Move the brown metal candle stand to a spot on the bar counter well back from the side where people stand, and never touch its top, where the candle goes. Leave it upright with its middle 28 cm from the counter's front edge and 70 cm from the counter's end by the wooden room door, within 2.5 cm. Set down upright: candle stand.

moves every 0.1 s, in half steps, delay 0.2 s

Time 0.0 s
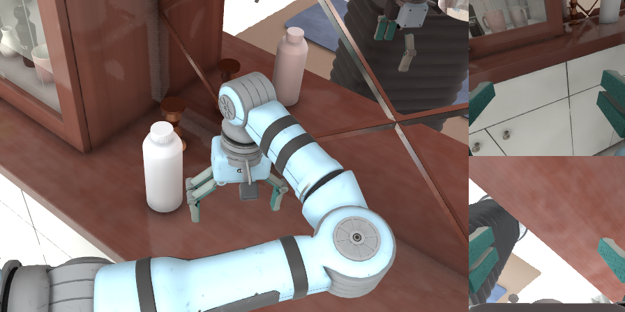C544 R514662386500600500599500514120e543616334 L340707426580516557555516418120e327667352

hold
R500506500e500506500 L500504500e500506500
R500518500e500518500 L500518500e500518500
R500534500e500538500 L500536500e499532503
R500548500e502560503 L498550501e500540504
R500554500e502570506 L498554501e500542504
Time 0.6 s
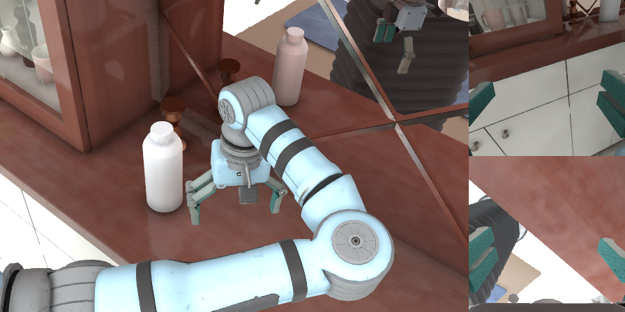C544 R513666386500600500599500514120e543620335 L340711426580516557555516418120e327671352

R502550499e502558503 L498550501e501544502
R501546497e501548502 L498546501e500544500
R501538497e499532498 L498540501e499544498
R499526498e497508492 L498528501e498544494
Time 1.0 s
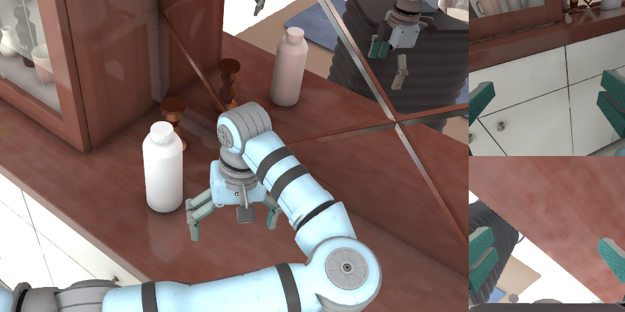C544 R514677386500600500599500514120e543633335 L340722426580517558556516418120e327680353

hold
hold
hold
hold
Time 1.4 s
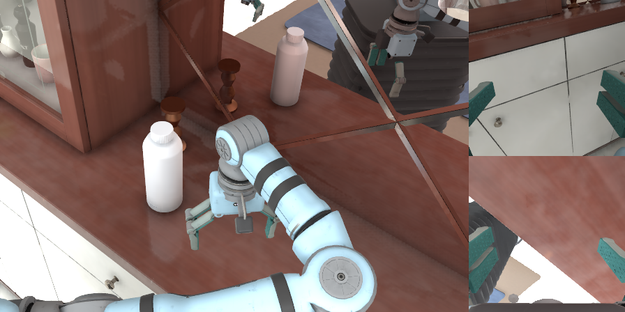C544 R513680386500600500599500514120e542634334 L340725426580516557555516418120e326686352

hold
R502502511504498502484
R501502523509496503468
R501504538516492506500e503534508
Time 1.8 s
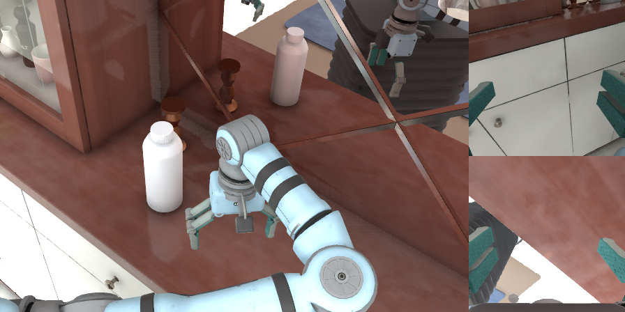C544 R514681387499600501599501515119e543635334 L340725426580516557555516418120e326686352

R503504553522490508463e502564518
R501506568527488509500e499564520
R501508578531486511500e496554519
R500508588533484510500e488568529
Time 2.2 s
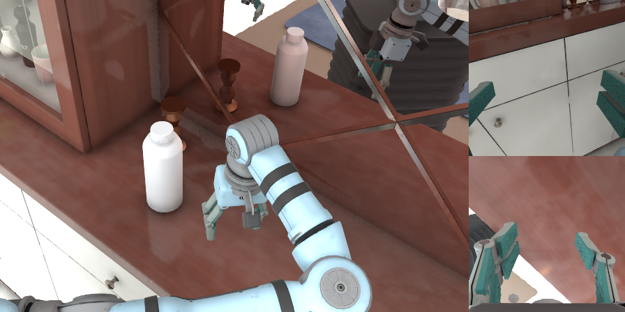C544 R514682397493599515597504522072e543645337 L340725426580516557555516418120e326686352

R499506591533484510500e482574538 Le501504497
R498506596534484512500e475572542
R499506598533484510500 Le501504497
R497506602534484509500
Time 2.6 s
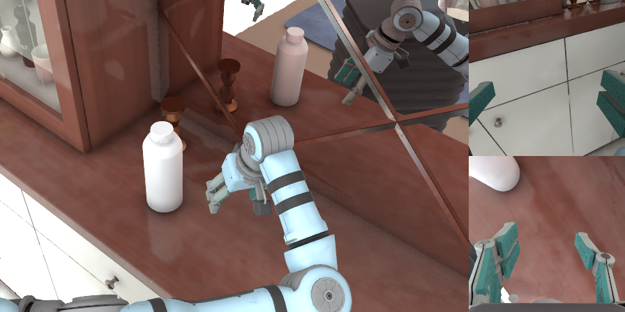C544 R514683416480592534593507535072e539660345 L340725426580517557555516418120e327686352

R495506606534484509500
R487504606533484510500
R475504602533484510500
R459506595533482510500
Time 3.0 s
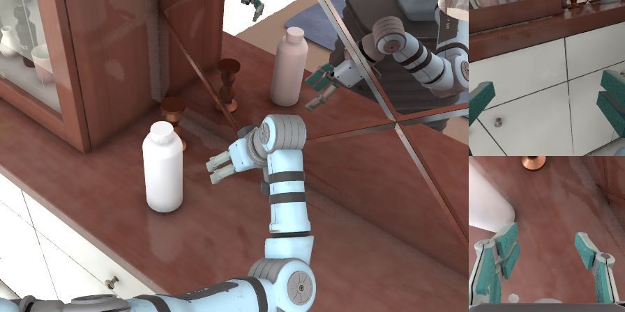C544 R513685438466580549587507549072e528671359 L340725426580517557555516418120e327686352

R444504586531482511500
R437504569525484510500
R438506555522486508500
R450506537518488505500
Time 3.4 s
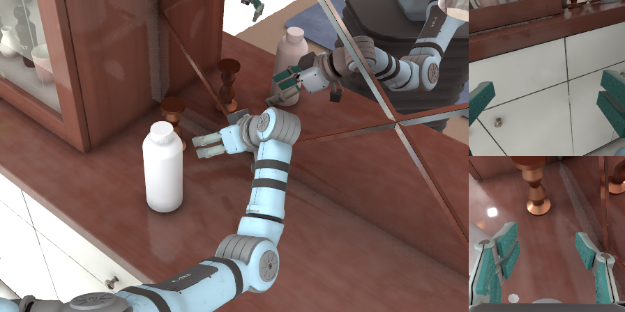C544 R502686456451566557578504563072e516675370 L340725426580517557555516418120e327686352

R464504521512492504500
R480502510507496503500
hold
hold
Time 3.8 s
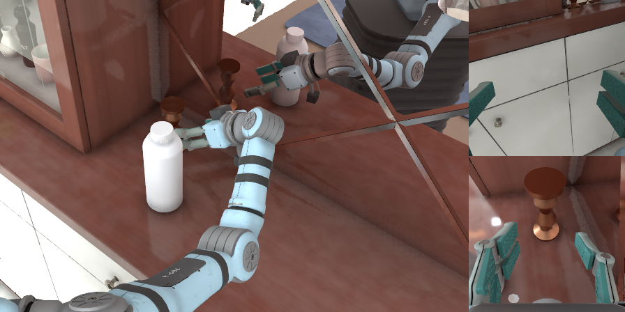C544 R493688461445559559573501568072e511676374 L340725426580517557555516418120e327686352

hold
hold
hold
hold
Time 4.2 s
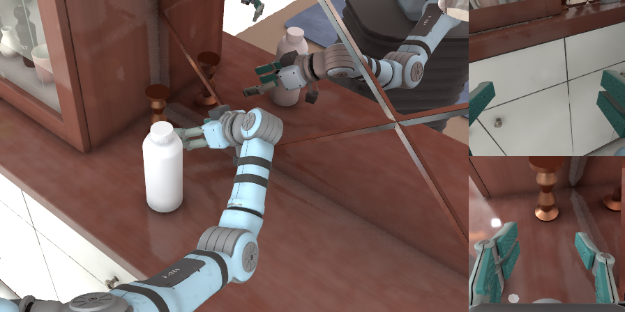C544 R493687461445559559573500568072e512676373 L340725426580516557555516418120e326686352

hold
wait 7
R499492506496504498493
R498484511492506495486
R495474518487510494500
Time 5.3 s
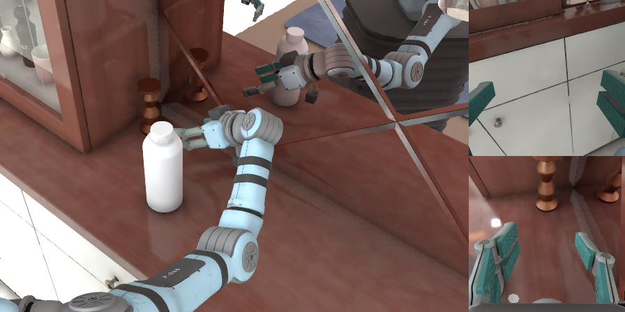C544 R493687462446560559574501567072e511676374 L340725426580516557555516418120e327686352

R492466524481516493492
R486454526477520491500
R483448525476522489500
R476444522477526486500
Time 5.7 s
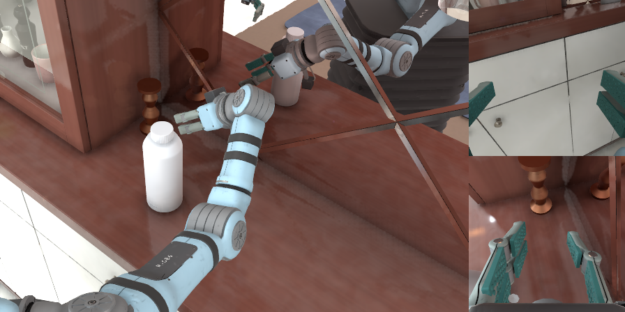C544 R492680467455570555580505559052e504667383 L340725426580517557555516418120e327686352

R469446515479528485500
R467452507480528484500
R464460504483528485500
R462468501486530483500
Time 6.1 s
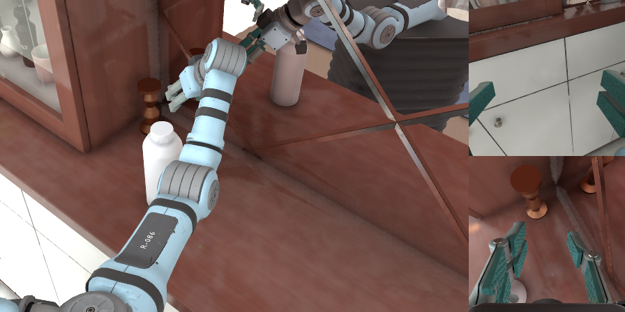C544 R486669470472582550591505542052e491652391 L340725426580516557555516418120e327686352

R460474497489532483500
R457482497494534483500
R456490495497534485500
R456502495501534487500
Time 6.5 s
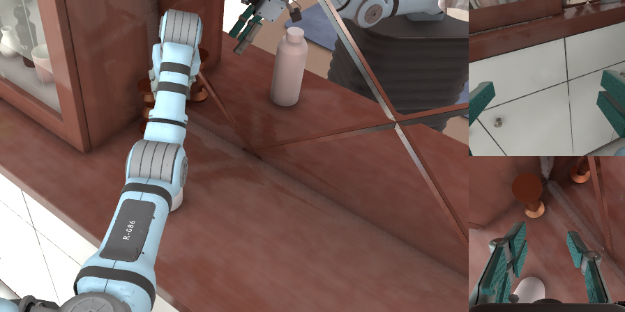C544 R478664470494588547598497519052e478647393 L340725426580516557555516418120e327686353

R456512498507534488500
R455522500513532491500
R455532500519530493500
R458546501523526495500
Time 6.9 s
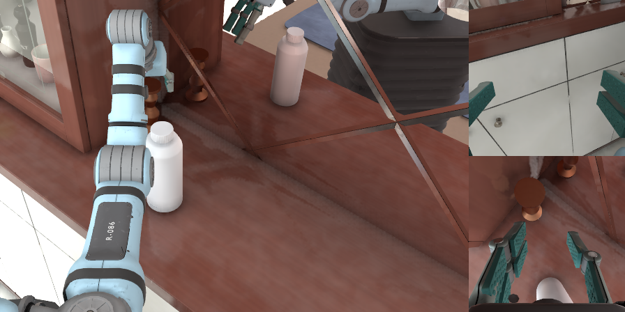C544 R468665469513585551599489494052e465654393 L340725426580517557555516418120e327686353

R463556502526522495500
R472560504531518497500
R479562504532514498500
R488560503532512498500
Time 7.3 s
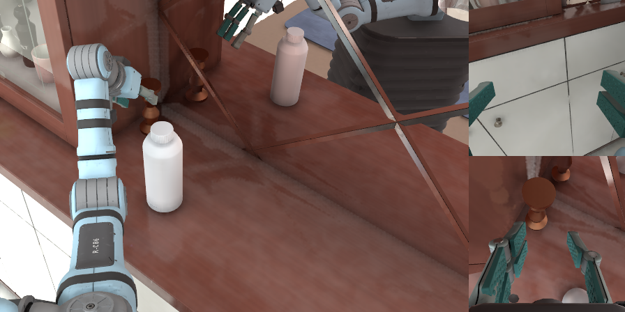C544 R460676470525573563596489475052e455672387 L340725426580517557555516418120e326686353

R492554505534512497500
R493546507532508498500
R493538507528506499500
R494528509522504500500
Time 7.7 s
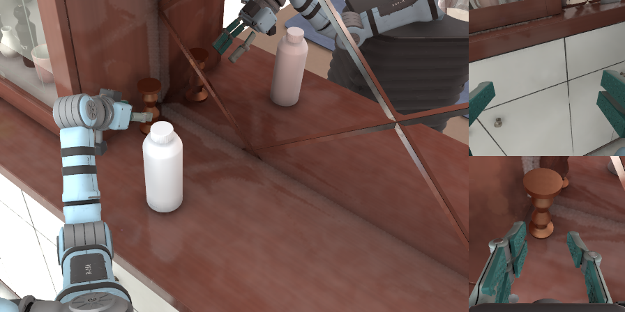C544 R458688471531556576593496465052e450687377 L340725426580517557555516418120e326686353

R494516509514500500500
R496508505
R500504500503500501500
hold
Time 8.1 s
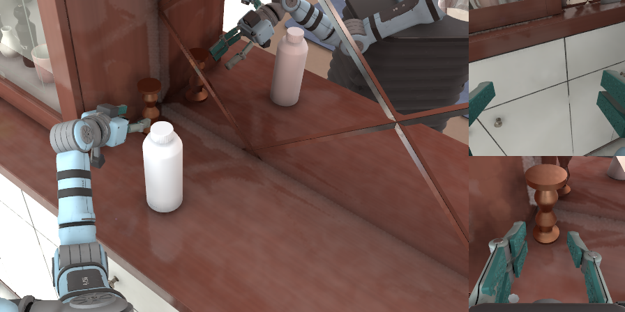C544 R457692472533547582593500463052e449692373 L340725426580516557555516418120e326686353

hold
R501504509
R505510518502500499500
R511516528
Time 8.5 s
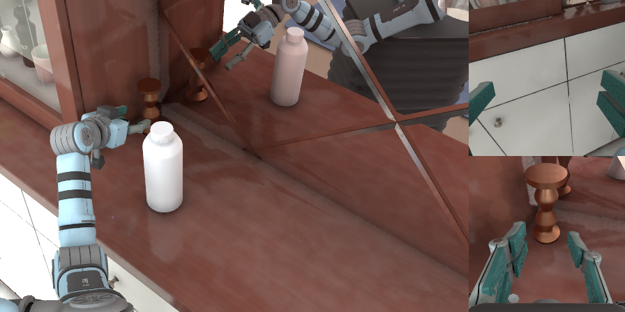C544 R457692473533547582593500463052e449692373 L340725426580516557555516418120e327686353

R516520535501500497500
R517520537
R515522538498498501500
R515522538498496504500
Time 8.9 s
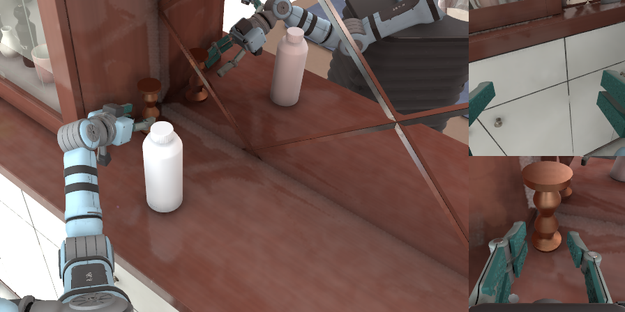C544 R460697480535546582592499462052e452688377 L340725426580517557555516418120e327686353

R516522540
R515520538
R513518532501500502500
R511512524
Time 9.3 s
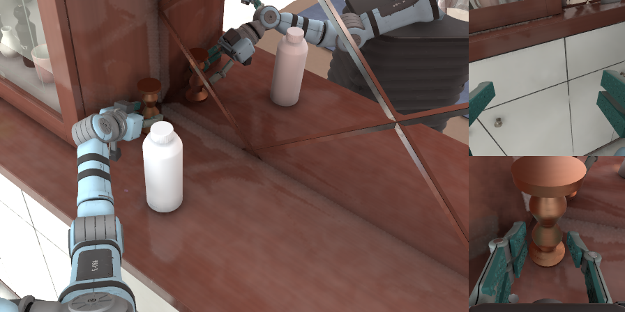C544 R463702489533547582593499463052e456680383 L340725426580517557555516418120e327686353

R507508515
R502504506
R499502503
hold
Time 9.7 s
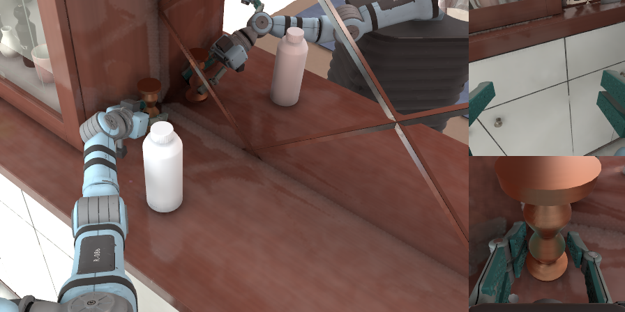C544 R465704493533547582593500462052e457674386 L340725426580516557555516418120e326686353

R500500500500498500460
R500500500500498500460
R502500499500500500460
R502500499500500500460
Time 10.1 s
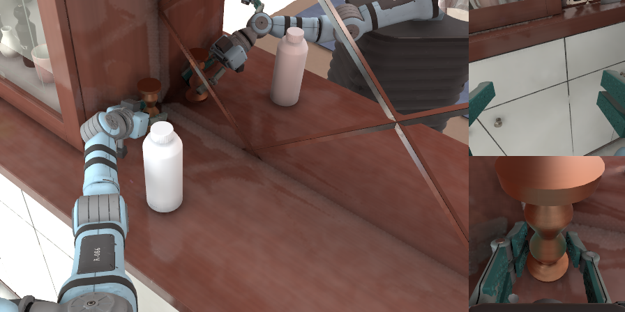C544 R465704493532547582593500463040e457674386 L340725426580516557555516418120e326686353

R500498500
R500492500
R500482500
R500468500
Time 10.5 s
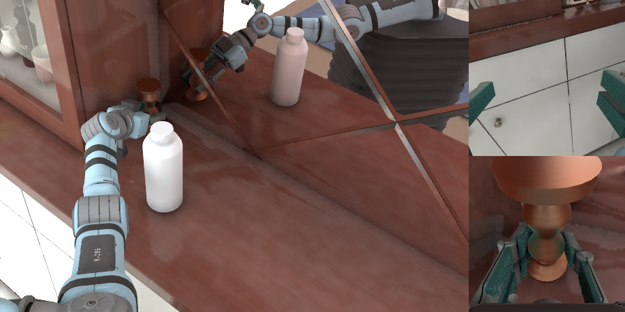C544 R465703493533547582593500463039e457675386 L340725426580516557555516418120e326686353

R499460498
R499458498
R501464497
R502480499
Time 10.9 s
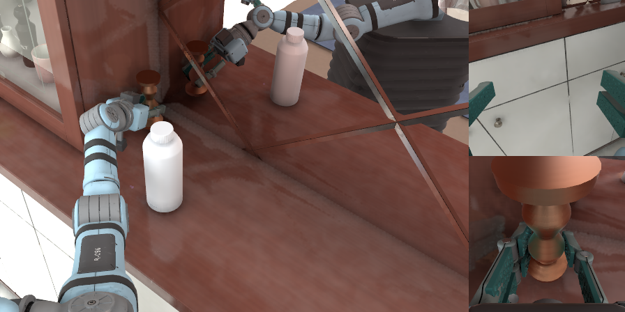C544 R464696493532547582593500463039e457674386 L340725426580516557555516418120e326686353

hold
hold
hold
R500482493500504500500
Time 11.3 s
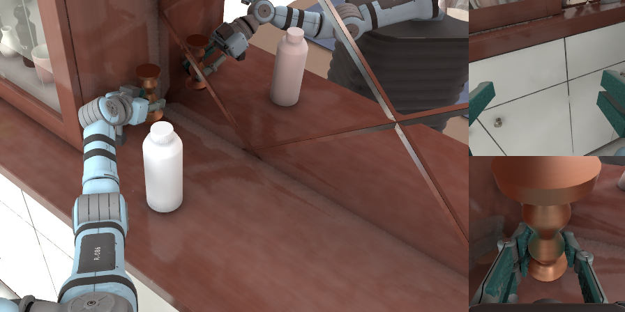C544 R465694493532547582593500463039e457674387 L340725426580516557555516418120e326686353

R503466486500508500500
R508450478500510500500
R511438474501512497500
R518424469499514498500
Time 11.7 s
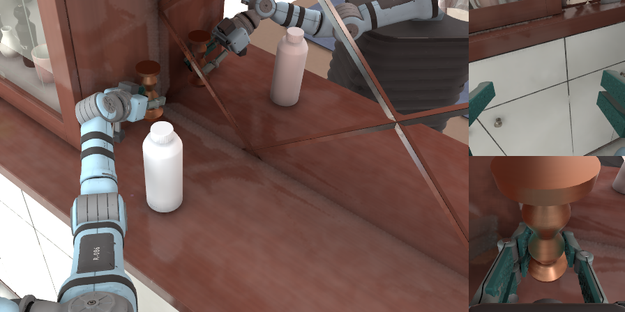C544 R465688490536547581591500459039e456674386 L340725426580516557555516418120e326686353

R525412465500516500500
R529408460500516500500
R534408457500516500500
R542408454500514500500
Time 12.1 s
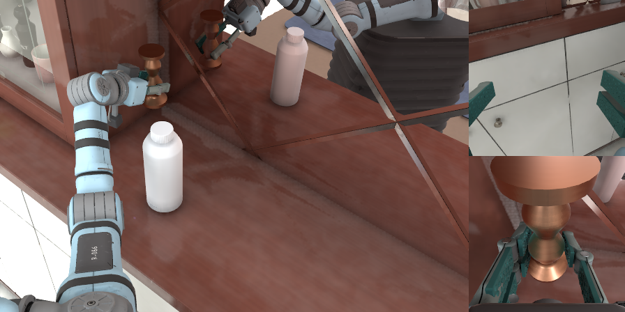C544 R470671483543547577587500451039e455672387 L340725426580516557555516418120e326686353

R550414451499512498500
R559422448499510498500
R566430443500508500500
R574446441500508500500
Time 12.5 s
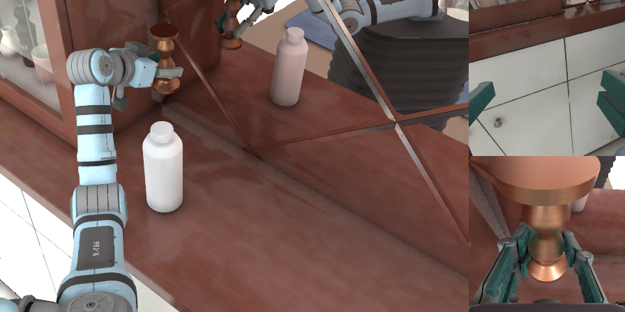C544 R480653473549547573583500445039e459669389 L340725426580516557555516418120e326686353

R582464440498508501500
R588484441
R592500443498506501500
R592516443499508498500
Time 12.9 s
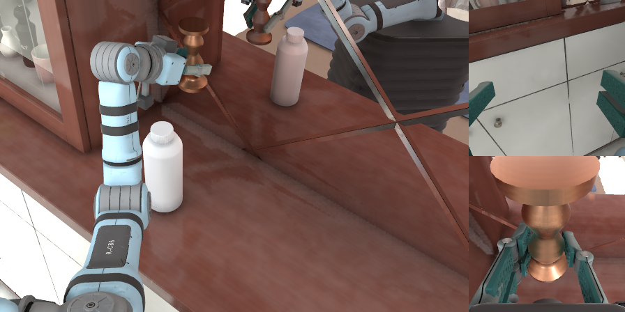C544 R496645460550548572582501442039e471670390 L340725426580516557555516418120e326686353

R588532445499508498500
R582546447499510498500
R578556447499510498500
R572566449499512498500
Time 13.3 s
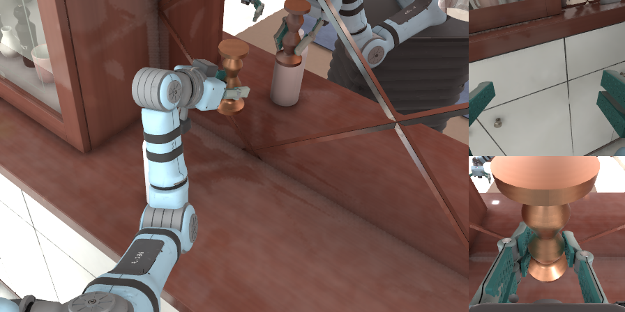C544 R515651448554547570579501439039e491678383 L340725426580516557555516418120e326686353

R567572452499512498500
R559578455498512501500
R553580456498514501500
R551584453498514501500
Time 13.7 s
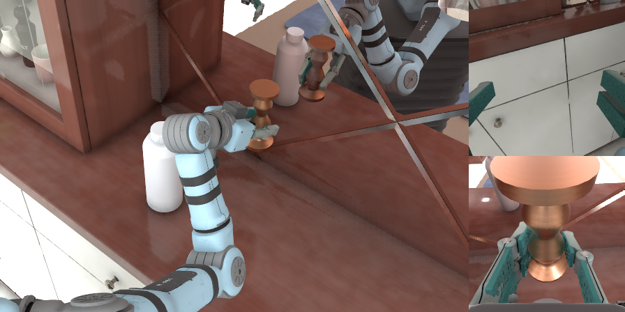C544 R529667439560546566574500433039e511687366 L340725426580516557555516418120e326686353

R547582455497514502500
R549584454497514502500
R547582458498514501500
R540576462498512501500
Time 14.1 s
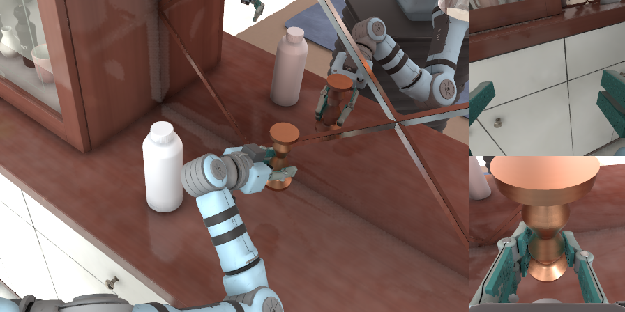C544 R540685429566546559566500425039e525688348 L340725426580516557555516418120e326686353

R532566468498510501500
R519550478
R510536489
R503524493498502501500
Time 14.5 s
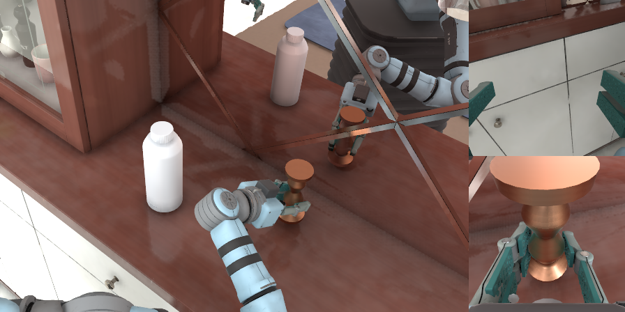C544 R547700423570546554561500421039e530687338 L340725426580516557555516418120e326686353

R500518496
hold
hold
hold
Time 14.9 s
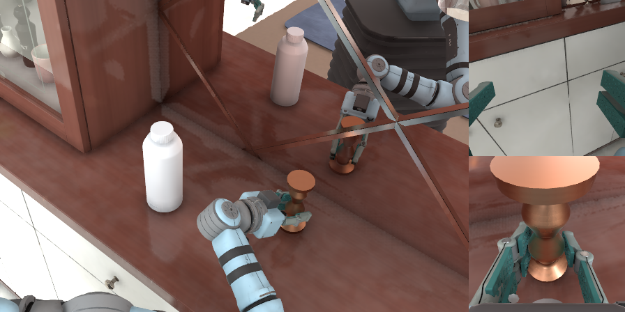C544 R548704422570546554561501420039e529688336 L340725426580516557555516418120e326686353

R500504500
R500500500500500500500
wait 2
L500500500
R500498500
hold
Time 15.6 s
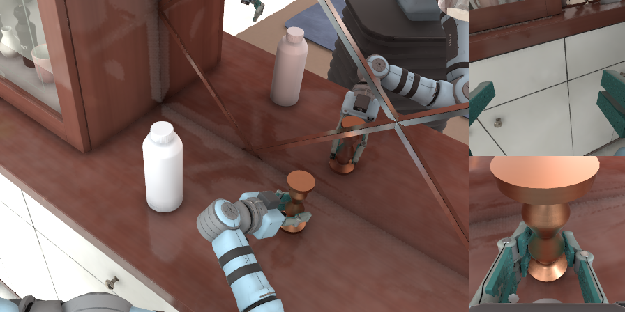C544 R548704422570546554560501420039e529688336 L340725426580516557555516418120e326686353

hold
hold
R499498498500500500533
R499500498
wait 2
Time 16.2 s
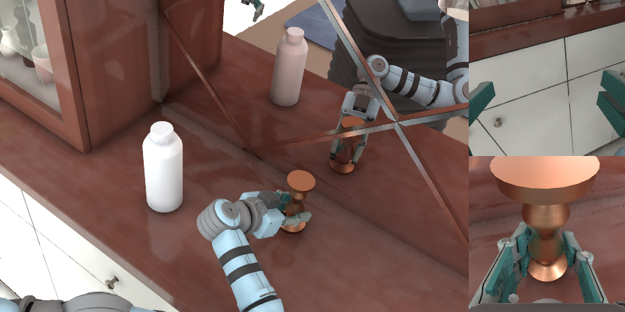C544 R548704422570547554561501420047e529688336 L340725426580516557555516418120e327686353

hold
R495500496
R485500488498500501540
R469498477497500499540
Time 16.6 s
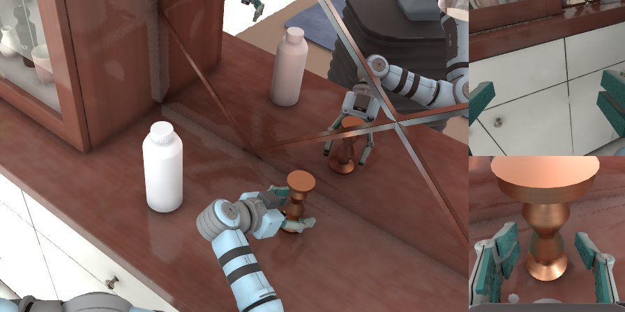C544 R548704422570547554560501420072e529688336 L340725426580516557555516418120e327686353

R458494468499500498540
R448490460500500500537
R439488454
R439488454
